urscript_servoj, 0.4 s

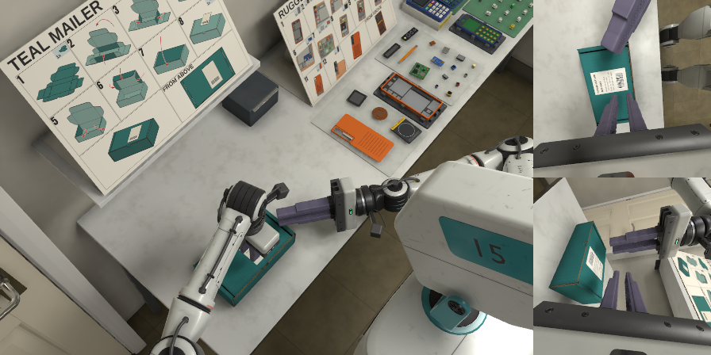R joints 24 57 -58 128 -25 -9 3, 447 -32 958, 61 79 -9, 30 -13 94, 14. L joints 88 25 -82 98 89 -97 -17, 448 75 944, 0 0 -100, -100 -1 0, 19. Torso joints 346. Base. Camera 124 371 2100, 32 -35 -88, -74 -68 0
servoj([0.4228, 0.9943, -1.0182, 2.2259, -0.4417, -0.1637, 0.0551]) # right
rq_move(228) # right
servoj([1.5405, 0.4349, -1.4302, 1.7063, 1.5584, -1.6960, -0.2898]) # left
rq_move(218) # left
set_torso([0.346])
set_base([0.000, 0.000, 0.0000])

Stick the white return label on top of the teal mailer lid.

servoj([1.0123, 1.1975, -1.4812, 2.2156, -0.1365, -0.1115, 0.0117]) # right
rq_move(111) # right
servoj([1.5507, 0.5935, -1.3936, 1.7780, 1.5897, -1.7374, -0.3730]) # left
rq_move(116) # left
set_base([0.000, 0.000, 0.0001])
